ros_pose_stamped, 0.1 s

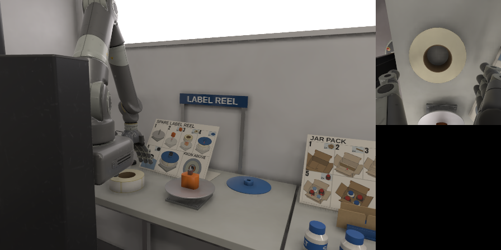R 469 83 98, 0 -1 -100, 98 -22 0, 152, tips 0 -103 169, 30 102 171, 0 102 171, -30 102 171. Base. Camera -520 -443 484, 95 25 -17, 26 -96 2
pose: {position: {x: 0.4686, y: 0.0827, z: 0.0978}, orientation: {x: 0.781, y: 0.625, z: -0.002, w: 0.002}}
gripper: {position: 0.1523}
thumb: {thumb_x: 0.0000, thumb_y: -0.1032, thumb_z: 0.1695}
index: {index_x: 0.0303, index_y: 0.1024, index_z: 0.1709}
middle: {middle_x: 0.0000, middle_y: 0.1020, middle_z: 0.1708}
ring: {ring_x: -0.0303, ring_y: 0.1023, ring_z: 0.1709}
base: {forward: 0.0000, left: 0.0000, turn_left: 0.000}

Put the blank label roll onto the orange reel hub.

pose: {position: {x: 0.4716, y: 0.1101, z: 0.0896}, orientation: {x: 0.780, y: 0.626, z: 0.000, w: 0.001}}
thumb: {thumb_x: 0.0000, thumb_y: -0.1045, thumb_z: 0.1688}
index: {index_x: 0.0303, index_y: 0.1033, index_z: 0.1707}
middle: {middle_x: 0.0000, middle_y: 0.1028, middle_z: 0.1704}
ring: {ring_x: -0.0303, ring_y: 0.1033, ring_z: 0.1707}
